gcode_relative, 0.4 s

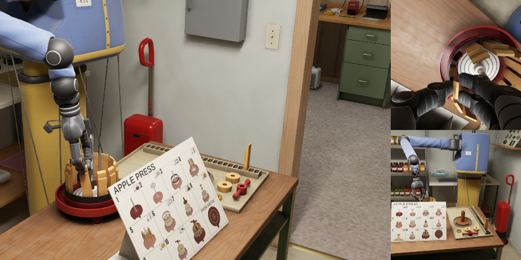R 675 -508 186, 9 13 -99, -69 73 4, 3, tips 0 -13 176, 15 12 178, -15 12 178. Camera 1907 -1498 948, -58 72 -37, 77 64 5

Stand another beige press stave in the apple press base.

G91 G1 X4.3 Y5.8 Z-2.1 A-2.4 B1.8 C-0.1 S0.0
